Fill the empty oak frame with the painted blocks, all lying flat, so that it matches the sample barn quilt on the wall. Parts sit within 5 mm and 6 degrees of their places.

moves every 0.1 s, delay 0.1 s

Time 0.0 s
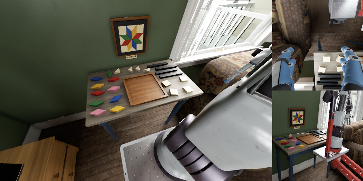C550 R630580336500600500405500469126t518426647i518574647m482574647r482426647e565474284

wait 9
R499500500
R493500500500502500500t500504500i500496500m500496500r500504500
R485500499500505500500t500507500i500493500m500493500r500507500
R471500499500509500500t500510500i500490500m500490500r500510500
R458500498500512500500t500510500i500490500m500490500r500510500
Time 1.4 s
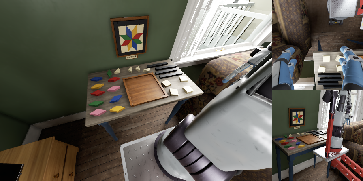C550 R627581336500600500404500472124t518430647i518570647m482570647r482430647e563473283

R447499498500515500500t500509500i500490500m500490500r500511500
R440500498500518500500t500507500i500489500m500489500r500511500
R437500497500519501500t500505500i500489500m500489500r500511500
R437500496500519501500t500505500i500489500m500489500r500511500
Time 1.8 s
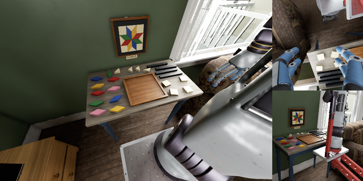C550 R605581335501600500400501494099t518442647i518557647m482557647r482443647e550470274

R437500497500519501500t500506500i500489499m500489499r500511498
R437501497500519501500t500507500i500489494m500489494r500511494
R437505497500519501500t500508500i500489490m500489490r500511490
R436511497500519501500t500509498i500495494m500495494r500505493
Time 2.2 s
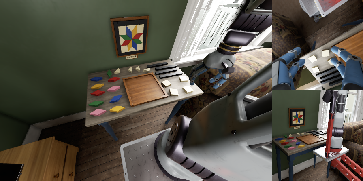C550 R577581332501600500403501523079t518449647i518543646m482543646r482457645e540470261

R436518498501519502500t500509494i500496493m500496493r500504493
R436523498501519502500t500509491r500501497
R436527497500519501500t500505494
R436529497500519501500t500504494
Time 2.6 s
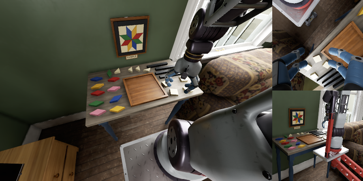C550 R550588331501600500414501550059t518460642i518536636m482536636r482464636e542470255

R436529498500519502500t500503501i500495499m500495499r500506499
R436529499500519502500t500499500i500501500m500501500r500500499
R436530497500519502500t500501499i500499500m500499500r500501499
R436531496500519502500t500500496i500502500m500502500r500497500
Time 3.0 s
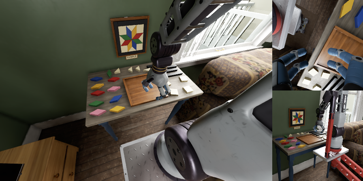C550 R522601329502600500432501573053t518464639i518533635m482533635r482467635e542470268

R436530497500519502500t500501497
R436530497500519501500i500501500
R437530497500518501500
R441530498500517502500
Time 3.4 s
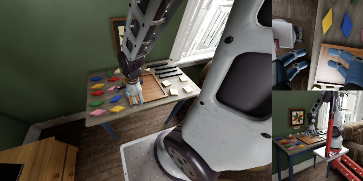C550 R495614327502600500456501590054t518464635i518535635m482535635r482465635e527473286

R452527499500514502500
R464523499500510501500
R479516499500506501500
R491510500
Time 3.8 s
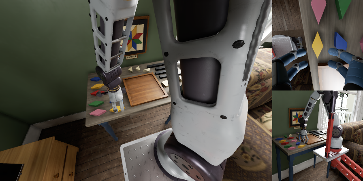C550 R474625326501600500475501597054t518464635i518535635m482535635r482465635e508480296

R497504501500501501500
hold
hold
R500501500
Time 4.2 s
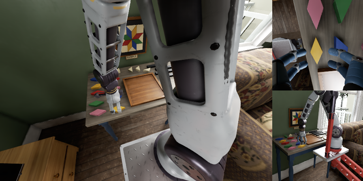C550 R471628326500600500478500598054t518464635i518535635m482535635r482465635e505482297

hold
hold
hold
R501502499t500504496i500497496m500497496r500504496
R501505498t500505496i500495496m500495496r500505496
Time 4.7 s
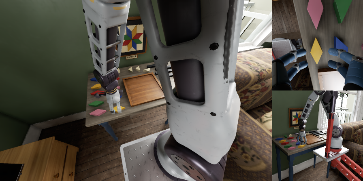C550 R471628326500600500478500598054t518464635i518535635m482535635r482465635e505482298

R501509498500499500500r500505496
R501513498t500502498i500496498m500496498r500504498
R501515499501499500500i500496499m500497499r500504499
R501515499t500501500i500495500m500495500r500505500
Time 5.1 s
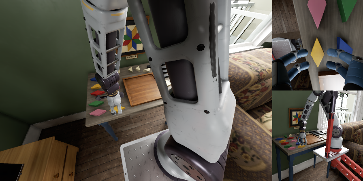C550 R472632325500600500477500597044t518469631i518530631m482530631r482470631e503484300

R500512500t500502500i500495500m500495500r500505500
R500507500t500504500i500495500m500495500r500505500
R500503500t500506500i500495500m500495500r500505500
Ri500495500m500495500r500505500
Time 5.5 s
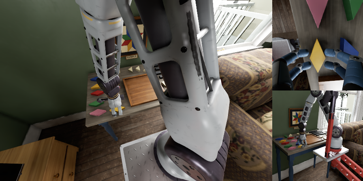C550 R472637325500600500477500597036t518472631i518524631m482524631r482476630e499486302

Rt500504500i500495500m500495500r500505500
Rt500503500i500495500m500495500r500505500
Rt500504500i500499500m500495500r500502500
Rt500504500i500501500m500499500r500499500
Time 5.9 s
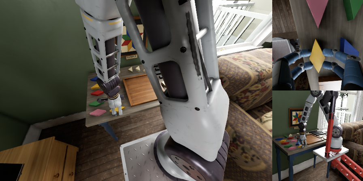C550 R472637325500600501477500597026t518477631i518520631m482519631r482480631e499487303

R500500500t500502499i500495498m500495498r500505498
R500496500t500507495i500486493m500488493r500513493
R500491500t500511493i500479488m500480488r500520489
R501483501500499500500t500513492i500478487m500479487r500522487
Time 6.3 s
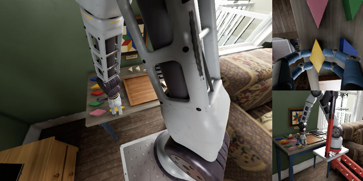C550 R472635325500600501477500597025t518478631i518520631m482519631r482480631e499486302

R504476504500496500500t500513493r500522488
R513476510500489500500i500478488
R523481518499481500500
R534489528499472500500
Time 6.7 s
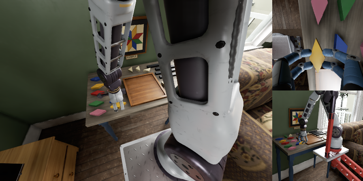C550 R476626328500600500465500594025t519478631i518520631m482519631r482480631e507481298

R543496535500465500500
R548500538501461499500
R549500538501460499500
R548501538500460499500
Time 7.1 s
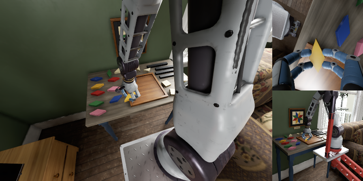C550 R494624343500600500422500563025t519478631i518520631m482519631r482480631e518480303

R546502536501462499500
R537504530501469499500
R527504522501477499500
R516504513500486499500
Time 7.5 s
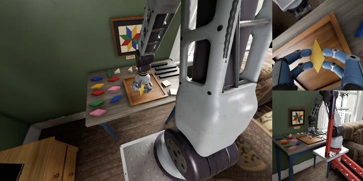C550 R512625358499600500401500517025t519478631i518519631m482519631r482480631e527481311

R507503506500494499500
hold
hold
hold
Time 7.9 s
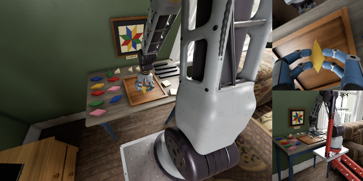C550 R515626360500600500400500508025t519478631i518519631m482519631r482480631e529483314

hold
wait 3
R500501501
R499503502
R498506502500501501500
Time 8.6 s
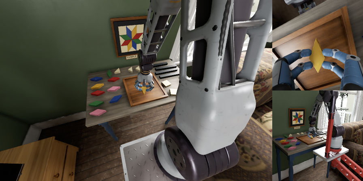C550 R515627360500600500400500508025t519478631i518519631m482519631r482480631e528483314

R498508502
R499510502500501500500
R499511501
R500511500
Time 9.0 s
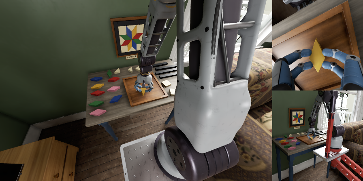C550 R514631361500600500400500509025t519478631i518519631m482519631r482480631e527485318

R500509500
R500506500
R500504500
hold
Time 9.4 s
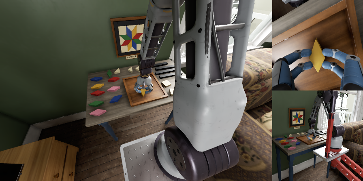C550 R514634361500600500400500509025t519478631i518519631m482519631r482480631e526487321

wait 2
Rt500507497i500488495m500489495r500512495
R500499500t499500500i500499500m500499500r500501500
R500498500t500499500i500501500m500501500r500499500
R500498500
R498495500500501500500t500499500i500502500m500502500r500498500
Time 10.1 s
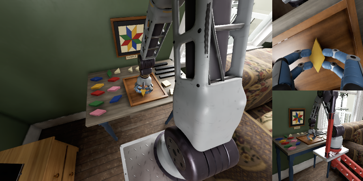C550 R514634361500600500400500509026t518478631i518520631m482519631r482480631e526487321

R495491499500502500500t500497500i500504500m500505500r500497500
R486485495500506500500t500495500i500507500m500508500r500494500
R474482491500512500500t500492501i500509500m500510500r500491500
R459485487500518500500t500490503i500511502m500511502r500489502
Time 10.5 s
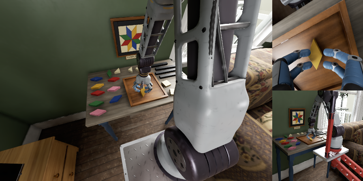C550 R511630360500600500401500514032t518475631i518523631m482523631r482477631e526485317

R448491484500523500500t500493503i500510504m500510504r500491504
R442496482500526501500r500494504
R440498481500527501500
R439500481499527501500i500501501m500501501
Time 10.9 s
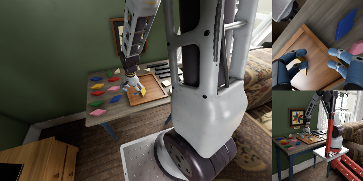C550 R490625353500600501411500545053t518466634i518535634m482535634r482465634e516483310

R439501481499527501500
R439501481500527501500
R439500480500527501500t500499501
R440501481500527501500
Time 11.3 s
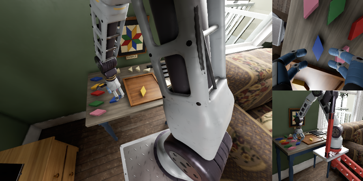C550 R464625345500600501436500577054t518466634i518536635m482536635r482465635e503486306

R444503483499525501500
R454505486499520501500
R466506489500515501500
R480504494500509501500
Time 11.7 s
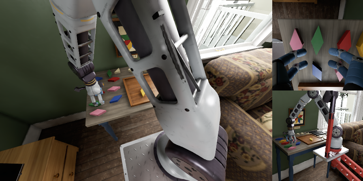C550 R440626337500600500468500595055t518465635i518536635m482536635r482465635e490491302

R492503498500504501500
R498502499
hold
hold
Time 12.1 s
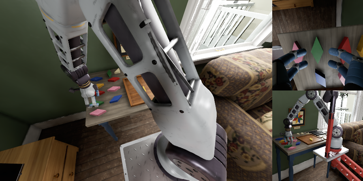C550 R435628335500600500477499597055t518465635i518536635m482536635r482465635e486493302

hold
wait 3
R500502500t500503495i500496495m500496495r500504495
R500505500t500505495i500495495m500495495r500505495
R500509500500499500500i500495496m500495496r500505496
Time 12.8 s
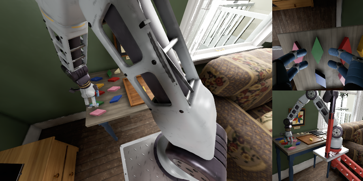C550 R435628335499600500476499597051t518467633i518534633m482534633r482467633e486493302

R500513499i500496499m500495499r500504499
R500515499500499500500i500495500m500495500r500505500
R500514500t500501500i500495500m500495500r500505500
R500510500t500502500i500495500m500495500r500505500
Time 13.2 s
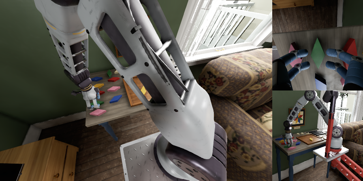C550 R435634335500600500475500597042t518470630i518528631m482528631r482472631e484496304

R500506500t500503500i500495500m500495500r500505500
R500503500t500506500i500495500m500495500r500505500
Ri500495500m500495500r500505500
Rt500504500i500495500m500495500r500505500
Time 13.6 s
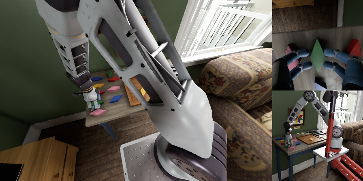C550 R435637335500600500475500597032t518474630i518522631m482522631r482478631e482498305

R500500500t500503500i500495500m500495500r500505500
Rt500504500i500495500m500495500r500505500
Rt500504500i500500499m500499500r500500499
Rt500500499i500498499m500499499r500502499
R500497500t500505497i500490495m500491495r500509495
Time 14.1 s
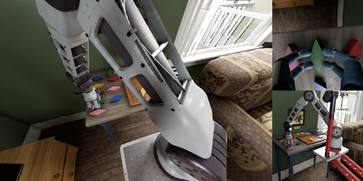C550 R435636335499600500475500597026t518478631i518520632m482519631r482480632e482498305

R500492500t500510495i500482491m500483491r500517492
R501483501t500514493i500478487m500478487r500522487
R504477502500501500500
R512476507500502500500
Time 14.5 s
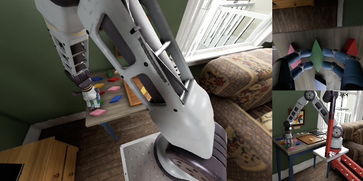C550 R435633335500600500475500597025t518478631i518520631m482518631r482480631e484496303

R522480513500503499500
R534487520500505500500
R544494526500506500500
R549498530500507500500
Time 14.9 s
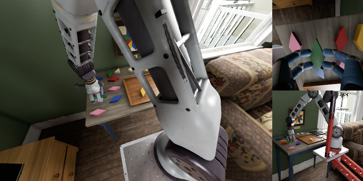C550 R444624340499600500480499598025t518478631i518520631m482518631r482480631e493490303

R551500530500507499500
R553500531500507499500
R553500531500507500500
R553500531500508500500
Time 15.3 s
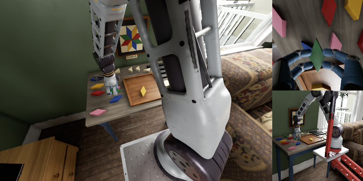C550 R466624354500600500490500600025t518478631i518520631m482518631r482480631e505487310

R552500530500508499500
R550501529500507499500
R547502528501506499500
R538504523501505499500
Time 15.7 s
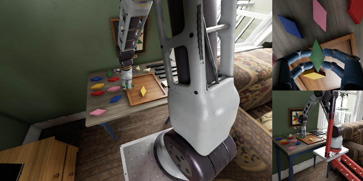C550 R489624367499600499502501600025t518478631i518519631m482518631r482480631e516487317

R527504516500504499500
R515504509
R506502504
hold
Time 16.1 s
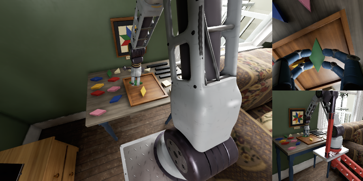C550 R501625375500600499507501600025t518478631i518519631m482518631r482480631e522488322

R500500500
R500500500
hold
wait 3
R501501500500501500500
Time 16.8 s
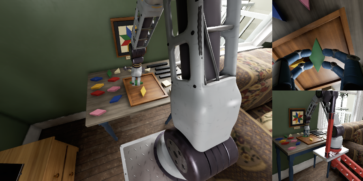C550 R502626375500600500507500600025t518478631i518519631m482518631r482480631e522488322

R502503500
R503506500500501500500
R503509500500502500500
R502511500
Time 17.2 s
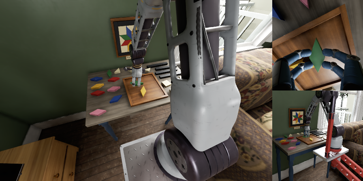C550 R503628375500600500509500600025t518478631i518519631m482518631r482480631e522489323

R501512499
R500511500
R500509500
R500507500
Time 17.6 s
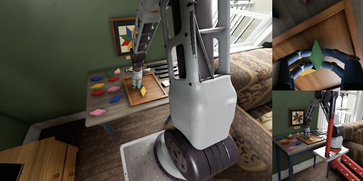C550 R503632375500600500510500599025t518478631i518519631m482518631r482480631e521491326

R500504500
hold
Rt500514491i500479488m500479488
hold
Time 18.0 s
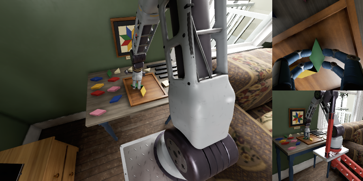C550 R503634375500600500510500599025t519478631i518519631m482518631r482480631e521492327

hold
Rt500507496i500488495m500489495r500512495
R500499500t500500501i500499500m500499500r500501500
Rt500499500i500501500m500501500r500499500
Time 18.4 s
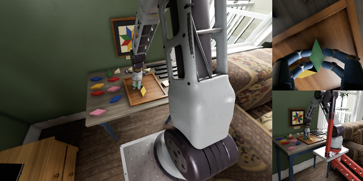C550 R503634375500600500510500599025t519478630i518520631m482518631r482480631e521492327

R500498500
R499496500t500498500i500502500m500502500r500498500
R496492500500499500500t500497500i500504500m500505500r500496500
R486486500500497500500t500494500i500507500m500508500r500494500
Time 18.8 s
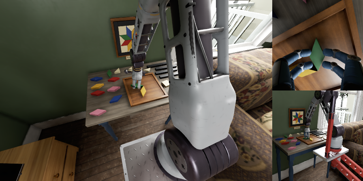C550 R503632375500600500510500600028t519477631i518521631m482519631r482479631e521492327

R475483500500494500500t500492501i500509499m500510499r500491499
R461485501500491500500t500490504i500511502m500512502r500490502
R450490501500489500500i500509504m500510504r500491504
R443496500500487500500
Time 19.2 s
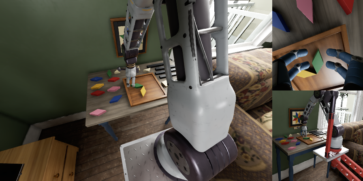C550 R489626375500600500499500600048t519467633i518531632m482531632r482469632e517490322

R441499500500487501500
R439500501500487501500i500501501m500501501
R439500501500486500500
R439500500500486500500
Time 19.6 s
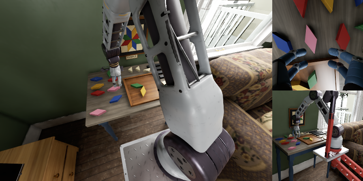C550 R463625375500600500479500598054t519465635i518535635m482536635r482465635e504495322

R440500500500487501500
R442502500500487501500
R446503501500488501500
R457504501500490501500
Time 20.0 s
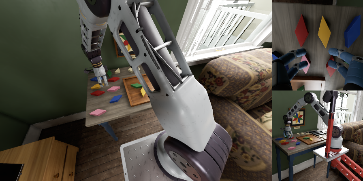C550 R437626375500600500460500591055t519465635i518535635m482536635r482465635e490503322

R469505500500493501500
R482504500500496501500
R492503500500498500500
hold
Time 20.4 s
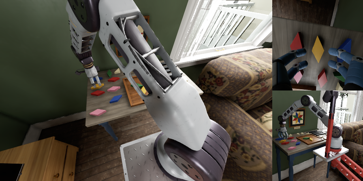C550 R425627375500600500451500587055t519465635i518535635m482536635r482465635e482510323

hold
hold
hold
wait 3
R499502500t500504496i500496496m500496496r500503496
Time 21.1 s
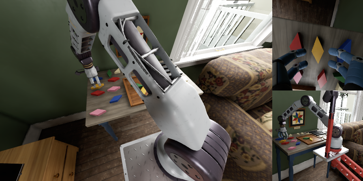C550 R425628375500600500451500587055t519465635i518535635m482536635r482465635e482510323

R499505500t500506496i500495496m500495496r500505496
R499510500500499500500i500495496m500495496
R499513500i500496498m500496498r500504498
R500515500i500497499m500496499r500503499
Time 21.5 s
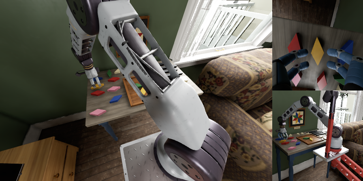C550 R425631375500600500450500587044t519470631i518531631m482531631r482469631e481512324

R500515500i500495500m500495500r500505500
R500511500t500501500i500495500m500495500r500505500
R500506500t500504500i500495500m500495500r500505500
R500503500t500506500i500495500m500495500r500505500
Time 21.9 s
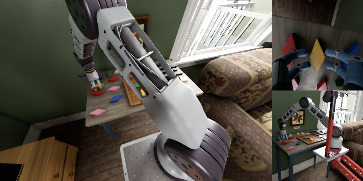C550 R425636375500600500450500587038t519471631i518526631m482526631r482474631e479515325

Ri500495500m500495500r500505500
Ri500495500m500495500r500505500
Rt500503500i500495500m500495500r500505500
Rt500503500i500495500m500495500r500505500
